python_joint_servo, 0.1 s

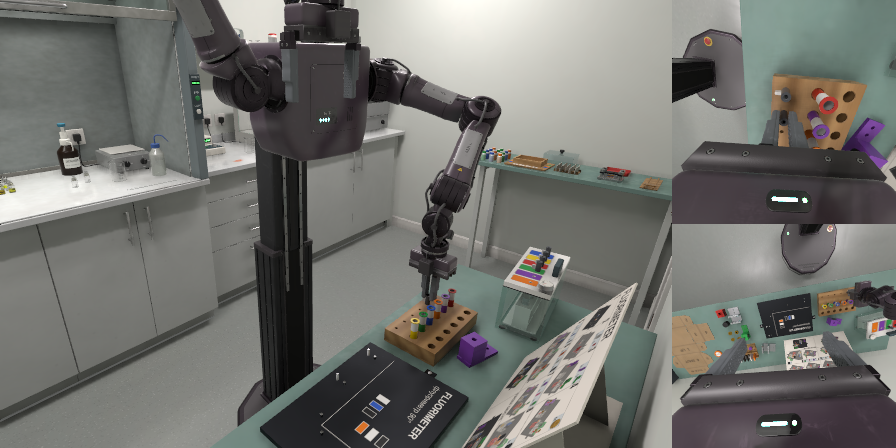R joints -5 147 32 108 -84 59 132, 391 -267 586, 0 0 -100, 0 100 0, 110. L joints 74 26 -115 93 -59 -16 71, 398 101 64, 0 0 -100, 100 9 0, 12. Torso joints 927. Base. Camera 904 -712 639, -68 63 -38, 68 74 2
right.servo_j([-0.083, 2.559, 0.563, 1.891, -1.467, 1.035, 2.300])
right.gripper.move(0.110)
left.servo_j([1.294, 0.452, -2.008, 1.629, -1.026, -0.283, 1.247])
left.gripper.move(0.012)
torso.move(0.927)
base.move(0.000, 0.000, 0.000)

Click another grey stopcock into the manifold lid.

right.servo_j([-0.082, 2.559, 0.563, 1.891, -1.467, 1.035, 2.300])
left.servo_j([1.315, 0.470, -1.994, 1.667, -1.053, -0.280, 1.266])
left.gripper.move(0.007)
